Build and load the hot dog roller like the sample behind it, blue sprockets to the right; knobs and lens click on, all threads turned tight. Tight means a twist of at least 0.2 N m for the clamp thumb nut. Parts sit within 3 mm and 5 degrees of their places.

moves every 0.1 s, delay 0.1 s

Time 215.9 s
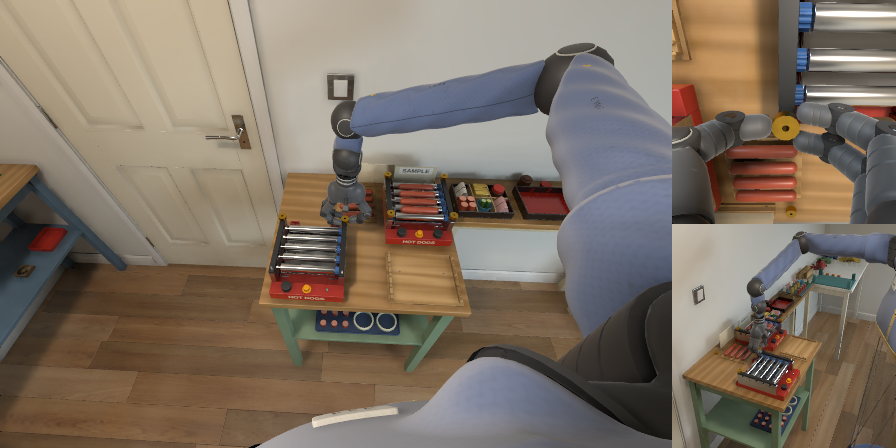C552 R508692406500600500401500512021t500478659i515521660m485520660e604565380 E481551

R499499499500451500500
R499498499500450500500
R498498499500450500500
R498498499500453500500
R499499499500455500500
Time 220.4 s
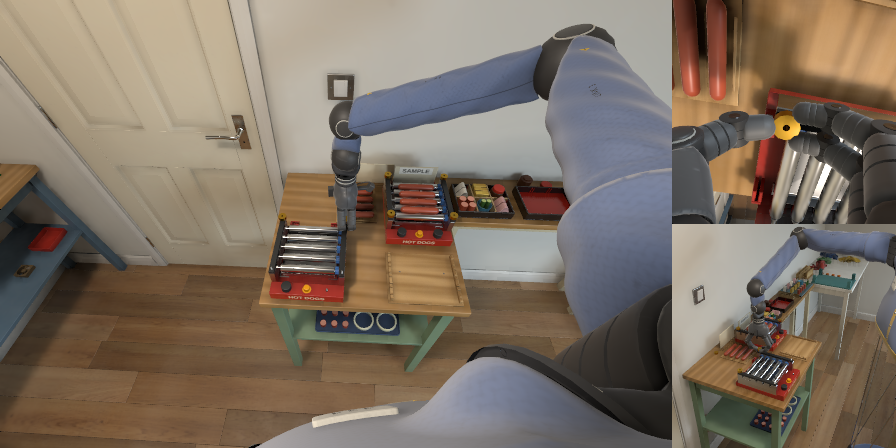C552 R507692406500600500498500400013t500481658i515517660m485515660e601559381 E481551

R500498499501550500500
R500499499501551500500
R500499499500550500500e503511498
R500498499500550500500
R500498498501550500500
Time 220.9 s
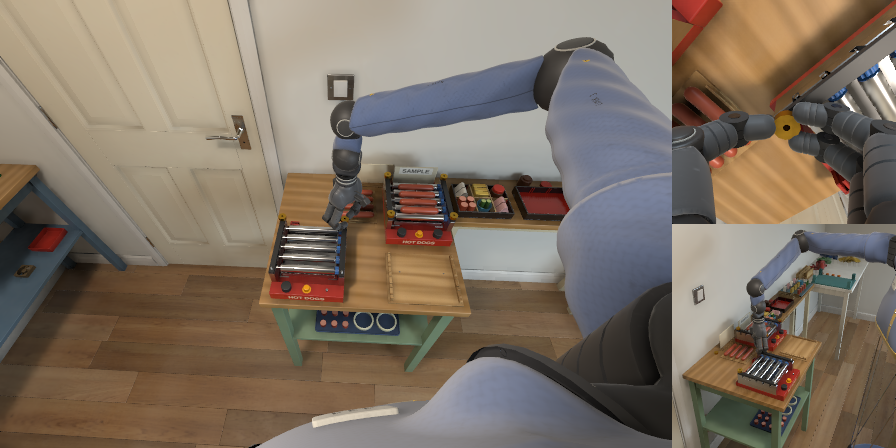C552 R508692406500600500420500440013t500481658i515517660m485516660e603564380 E481551

R500498498501551500500e504512497
R500498498500551500500
R499499498500550500500
R499498498500550500500e502509498
R499498498500550500500
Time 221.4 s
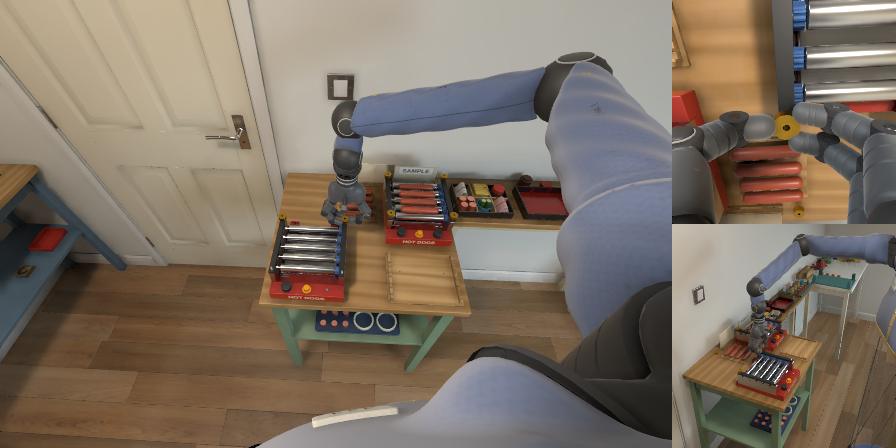C552 R508692406500600500404500527013t500481658i515517660m485515660e605569379 E481551

R499498498501550500500
R499498498501551500500
R499498498500550500500e501509498
R499498499500548500500
R499498499500539500500
